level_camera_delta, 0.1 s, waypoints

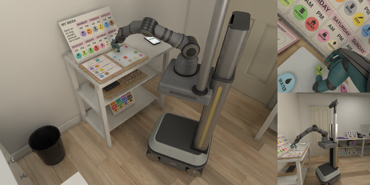R -181 852 1380, -1 100 0, -60 0 80, 26, tips 13 13 90, 13 66 91, 5 37 62. Base. Camera 877, -1 68 73, 100 1 0

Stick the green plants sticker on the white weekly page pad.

R498504500500500500501t500500500i500499501m500500500 B500500500
